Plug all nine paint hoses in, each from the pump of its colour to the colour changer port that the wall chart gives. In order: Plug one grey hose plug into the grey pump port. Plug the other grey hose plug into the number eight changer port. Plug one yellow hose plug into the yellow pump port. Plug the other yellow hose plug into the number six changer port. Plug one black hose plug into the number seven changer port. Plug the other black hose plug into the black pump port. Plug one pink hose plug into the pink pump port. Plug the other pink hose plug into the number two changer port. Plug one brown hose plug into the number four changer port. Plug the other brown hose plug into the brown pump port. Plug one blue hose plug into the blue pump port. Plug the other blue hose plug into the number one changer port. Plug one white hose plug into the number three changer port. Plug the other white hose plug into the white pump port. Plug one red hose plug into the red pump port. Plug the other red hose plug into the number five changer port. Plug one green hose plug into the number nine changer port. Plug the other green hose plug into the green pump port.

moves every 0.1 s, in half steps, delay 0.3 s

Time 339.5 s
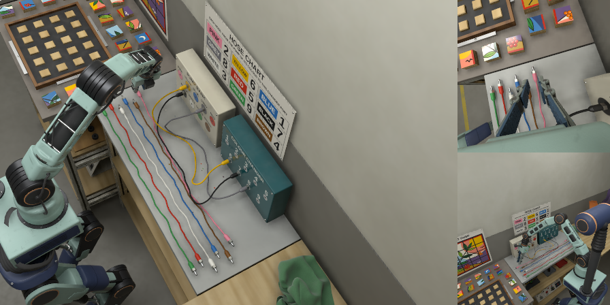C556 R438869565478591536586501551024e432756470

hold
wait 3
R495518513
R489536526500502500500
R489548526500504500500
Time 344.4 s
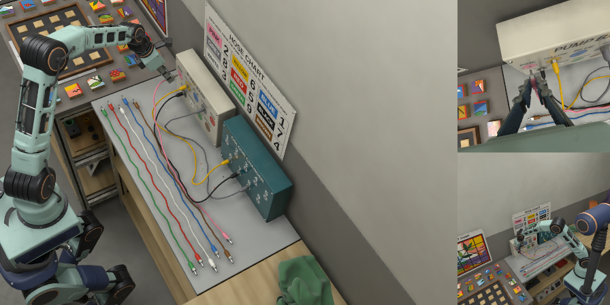C556 R465852565536591521552499414014e396748485

hold
R502500501
R504500502502502501500
R507500503
R508500506
R508500506
R508500506
R508500506
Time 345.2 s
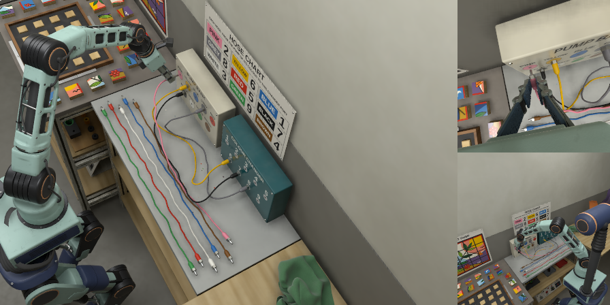C556 R466852565536591521551500414014e397748485

R510500506
R512498507
R510498506
hold
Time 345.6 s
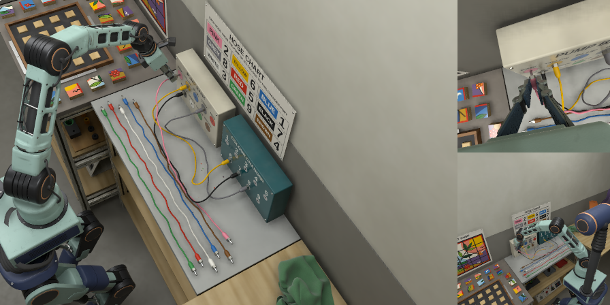C556 R467852566535591521551500414014e398749487

hold
hold
R508498506502500496500
R516496509502500494500
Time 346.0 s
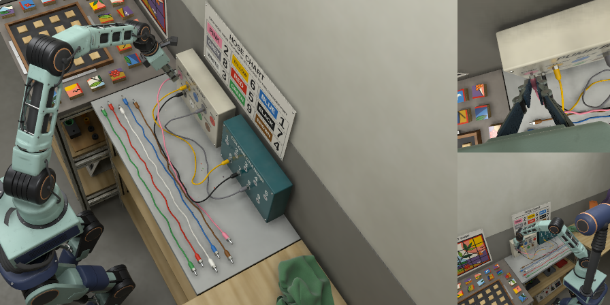C556 R469852567535591521551500414014e399750487

R521494511
R525494513504500495500
R525494513
hold
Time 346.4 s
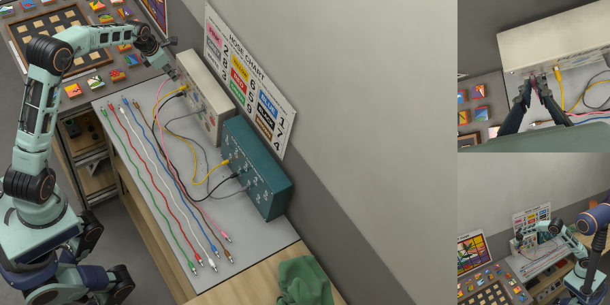C556 R469852567536591521551500414014e399751488

hold
R507498503501500498500
R498498499500500500500
R496498498
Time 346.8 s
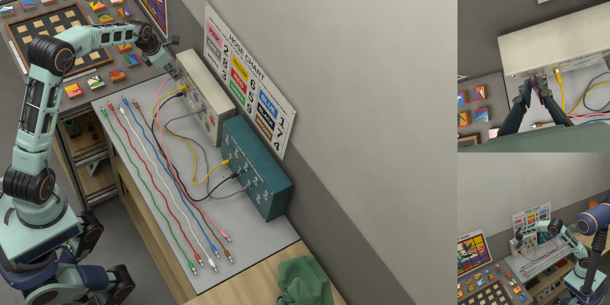C556 R470852568536591521551500414014e400751488

hold
R497498497
hold
R500500500
hold
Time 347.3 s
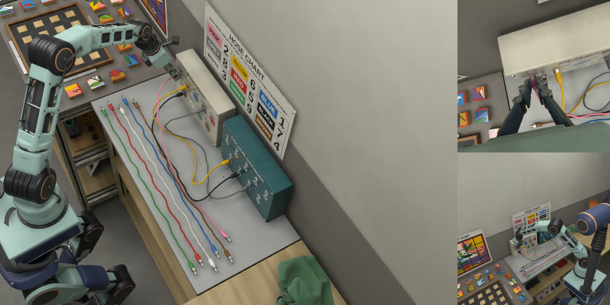C556 R470852568536591521551500414014e400751488

hold
hold
R498500499500500500510
R498500499500500500506
hold
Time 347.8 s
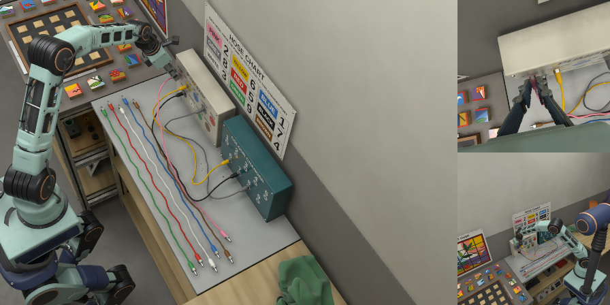C556 R470852568536591521551500414014e400751488

hold
hold
hold
R492480492
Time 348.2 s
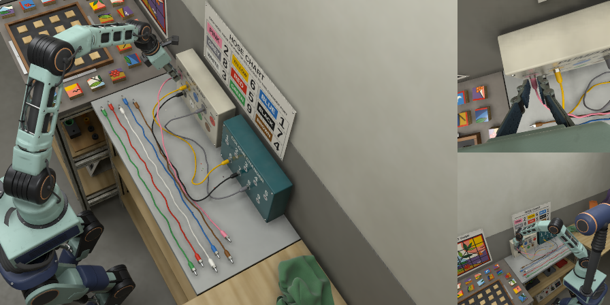C556 R470852568536591521551500414021e399751488

R484460480
R491448455499506502500
R503454430499512502500
R520470411500520500500
R530486398500526500500
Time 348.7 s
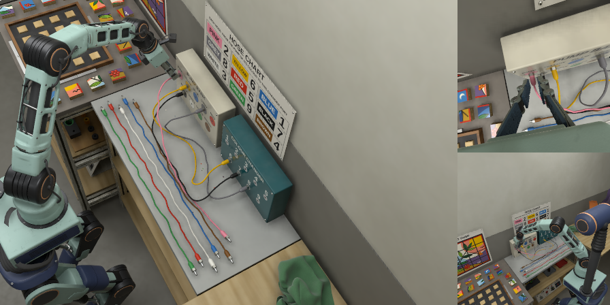C556 R468847565536591521551500414021e398748485

R536496394499526502500
R539498391499528502503
R540500393498528499500
R540500393498528499500
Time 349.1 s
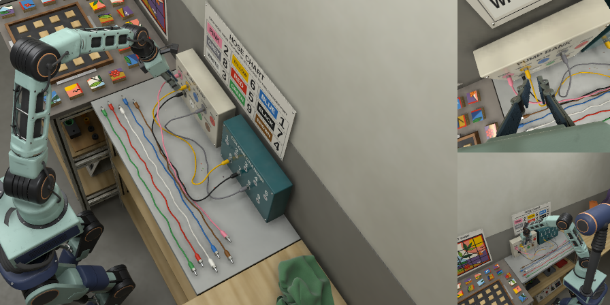C556 R474841542539591515534501406021e395739472

R539500393498526499500
R539500391498526499500
R539500393497528501500
R540500395499528502500
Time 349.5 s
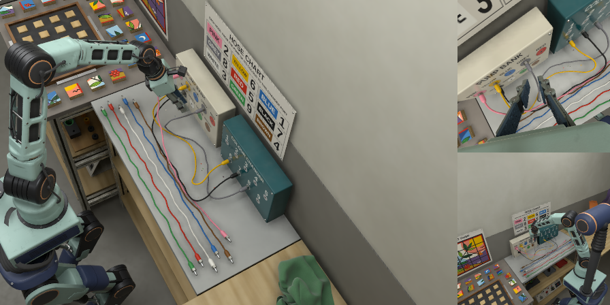C556 R482841519541591507515500401024e394736464

R540500395500528500500
R538500394498528499500
R539500393498526499500
R539500393498526499500
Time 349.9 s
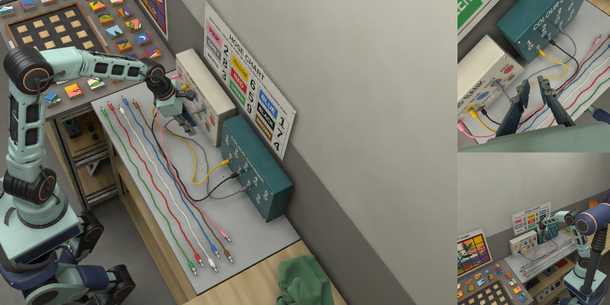C556 R490841499541591499497501400024e395735459

R539500393498528499500
R538502394500528500500
R540500393500528500500
R539500393498526499500
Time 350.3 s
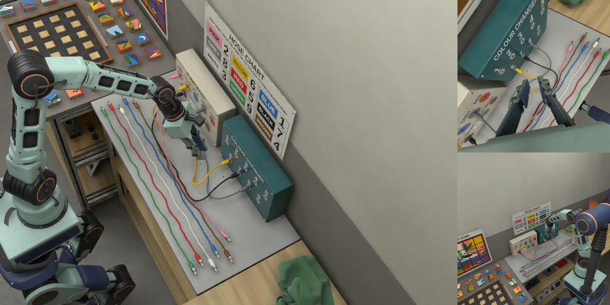C556 R498841476541591491477500403024e398734455

R539506393498526499500
R538516399500526500500
R538538410498528499500
R534560423498528499500
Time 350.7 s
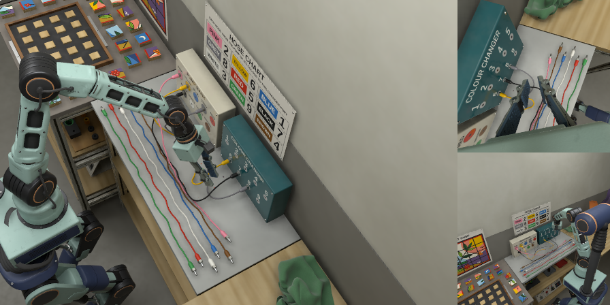C556 R506841452538591483458500409024e403735454

R526576453498526499500
R518580473498526499500
R513572490499526497500
R509560495501524498500
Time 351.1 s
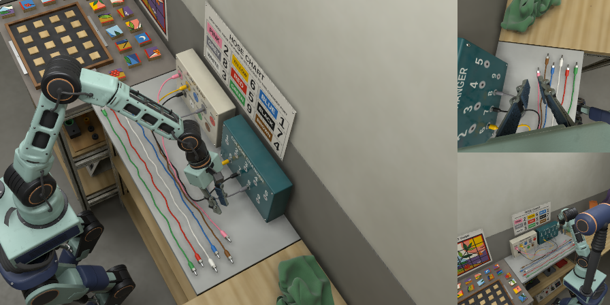C556 R514851434533591475440500420024e414740458

R505548498501518498500
R504536500500510500500
R502518501500504500500
hold
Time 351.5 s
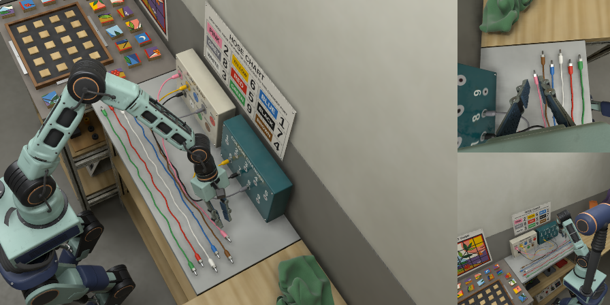C556 R517867431528591469425500434024e428751467

R498500499
hold
hold
hold
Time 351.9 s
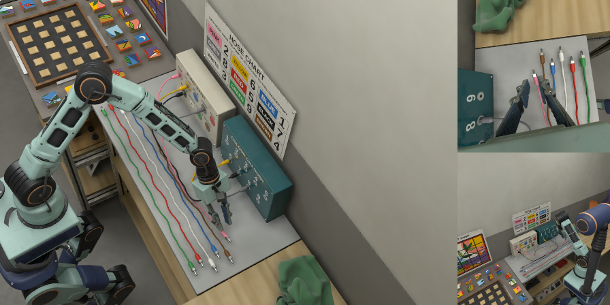C556 R517869431527591468424500435024e430753468

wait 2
R504516495
R508530492
R509538493
R506534496
R503528499500498500500
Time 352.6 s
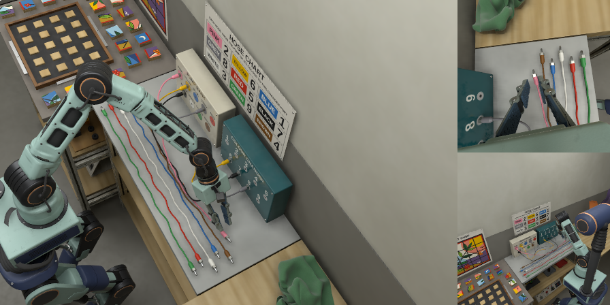C556 R517871431527591468424500435024e432754468

R500520500
R500512500
R504508502
R504512502
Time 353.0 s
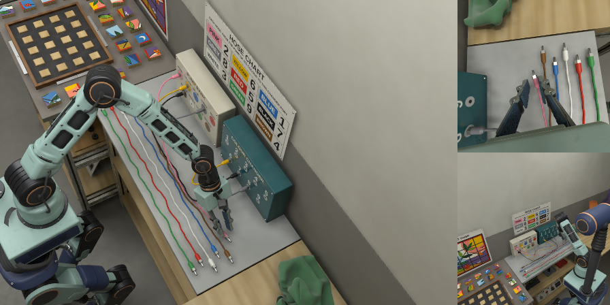C556 R518878430527591468424499435024e435757469

R500516500
R500512500
R500504500
hold
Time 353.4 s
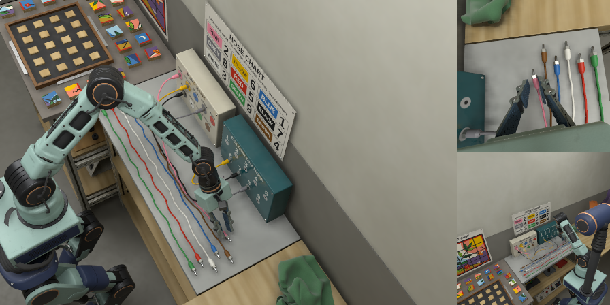C556 R519880430527591468425499434024e436759469

hold
R500502500500500500490
R500502500500500500490
R500502500500500500490
R500502500500500500484
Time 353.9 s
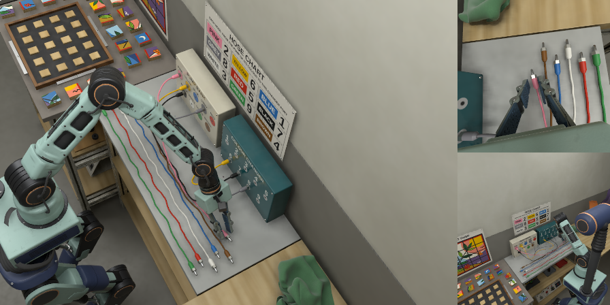C556 R519882430527591468425500434024e437759469

hold
hold
hold
hold
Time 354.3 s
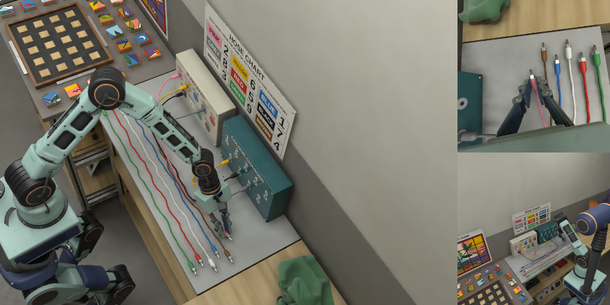C556 R519882430527591468425500434015e437759469

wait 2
R495482507500494500500
R491460511500486500500
R488438514500472500500
R484428517500458500500
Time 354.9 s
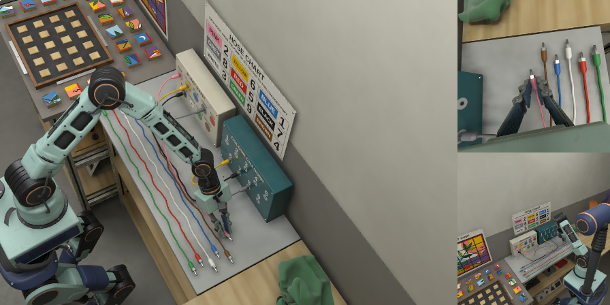C556 R519882430527591468425500434014e437759469

R481416525500452500500
R478408532500450500500
R480414548499448502500
R482426564499450502500
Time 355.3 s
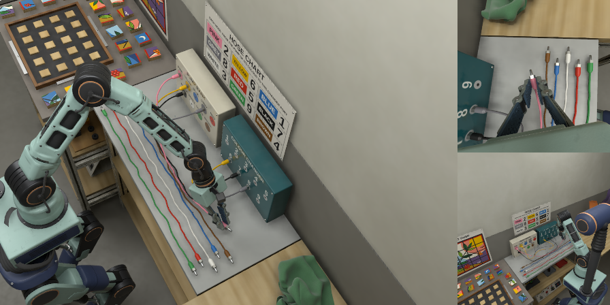C556 R515868434535591476443500418014e423745459

R487448583499450502500
R492470596501450503500
R497488601502448501500
R498498597502448501500
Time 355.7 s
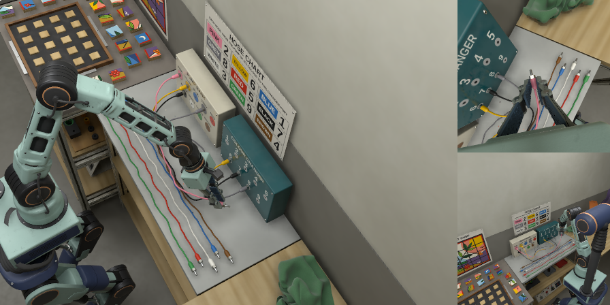C556 R511850446541591490478499402014e410736448

R502500588503450499500
R507502577502450501500
R515508558500452500500
R523516542500456500500
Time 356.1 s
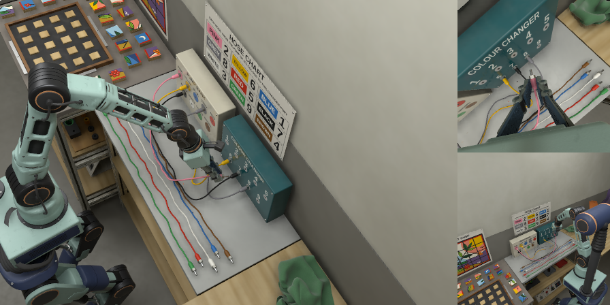C556 R510848464541591505512499401014e410735447

R524520525503470499500
R519518512503486499500
R510512506
hold
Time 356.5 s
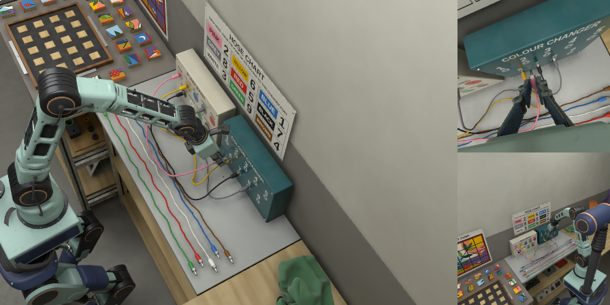C556 R513850478537591518546499411014e417738445

hold
hold
hold
hold
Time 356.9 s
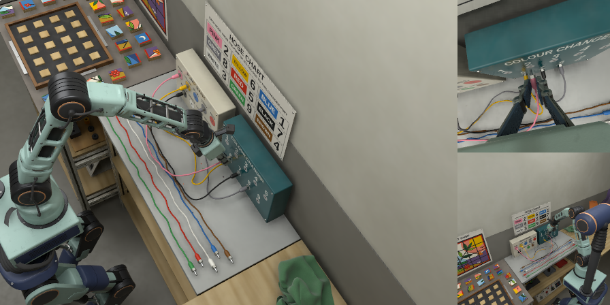C556 R516852480536591522551500414014e421740444

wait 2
R504500500499500502500
R507500503
R509500504
R508500506
R510498506
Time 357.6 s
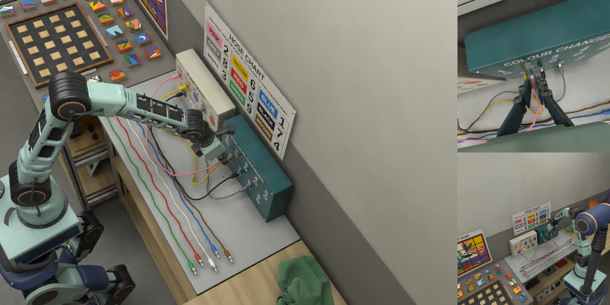C556 R516852480535591521551500414014e421740444

R510500506
R510500506
R513500505
hold
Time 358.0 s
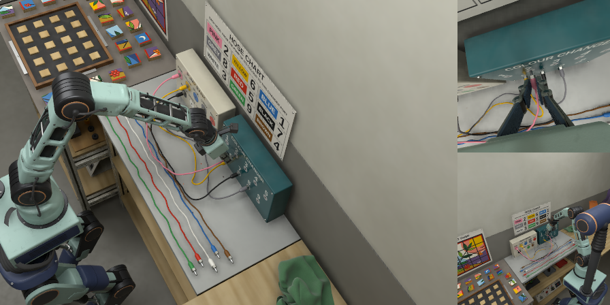C556 R518852481535591521551500414014e422741445

R509500504
hold
hold
R509498504502500496500
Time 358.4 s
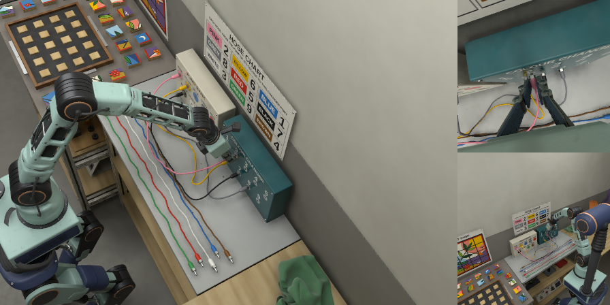C556 R520852482535591521551501414014e424741446

R516498509502500494500
R521496511502500494500
R526496515502500494500
hold
R520496510
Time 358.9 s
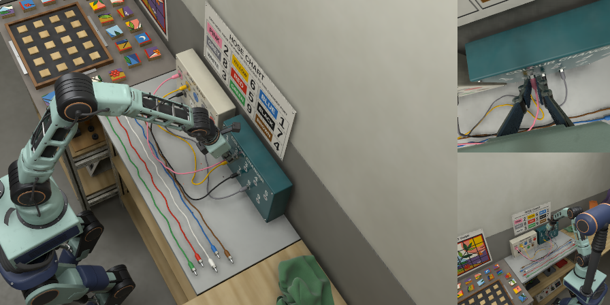C556 R520852482535591522551501414014e424742446

hold
hold
R507498503502500496500
R499498497500500500500
R495498496
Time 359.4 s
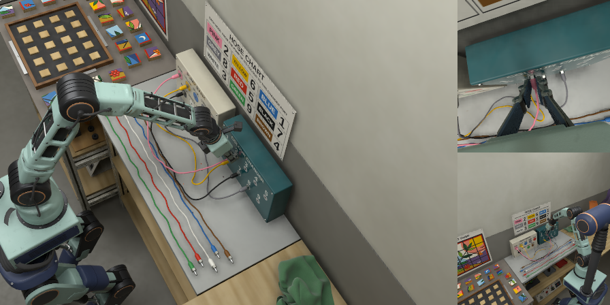C556 R521852483535591522551501414014e425742446

hold
hold
R498498499500500500500
hold
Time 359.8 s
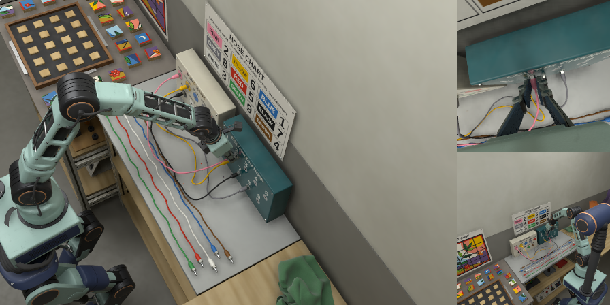C556 R521852483535591522551501414014e425742446

hold
hold
R500500500
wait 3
R500500500500500500510
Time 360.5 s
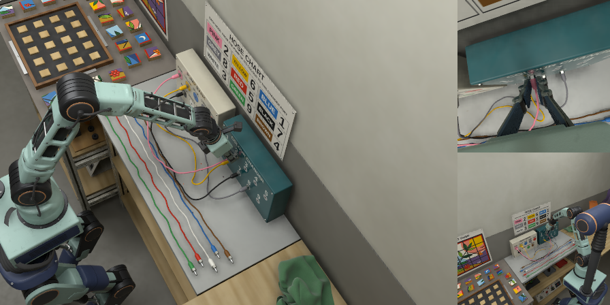C556 R521852483535591522551501414014e425742446

R500500500500500500506
hold
hold
hold
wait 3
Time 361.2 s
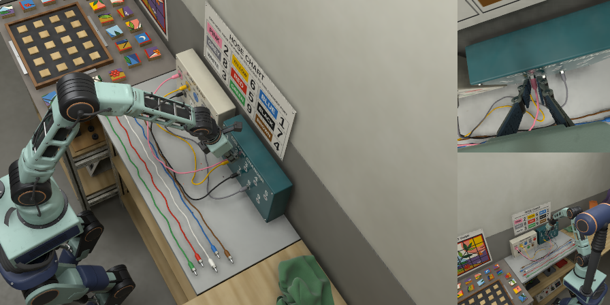C556 R521852483535591522551501414021e425742446

R490480492
R481460479498502499500
R479450457498512499500
R481456436499524502500
R490468411499538502500
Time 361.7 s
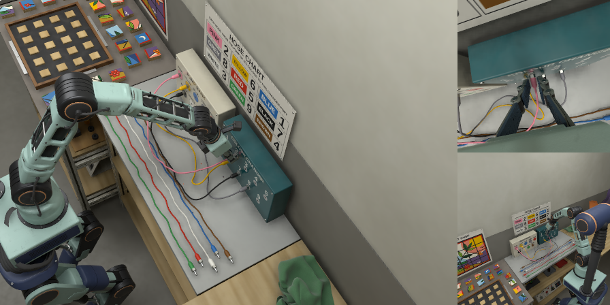C556 R520850481535591522551501414021e424741446

R492482395500548500500
R498492391500552500500
R500498387500554500503
R502500388499554502500
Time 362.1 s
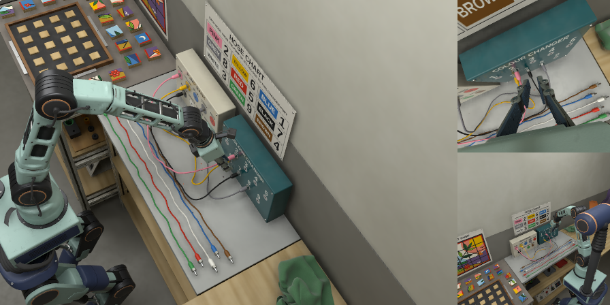C556 R516841463540591511527500404021e412736442

R501502390497552501500
R501508390498554499500
R502518392498554499500
R506542407497552501500
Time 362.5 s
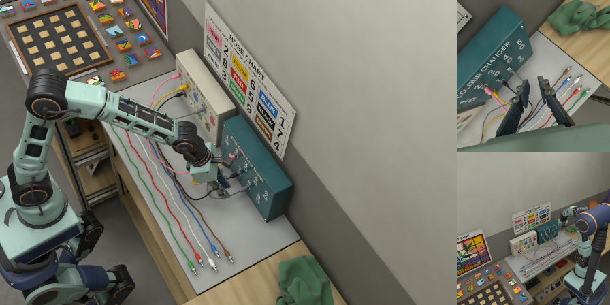C556 R516841438541591495487500401024e411735442

R510564424497552501500
R511576453498554499500
R510578476499554497500
R508570490498552499500
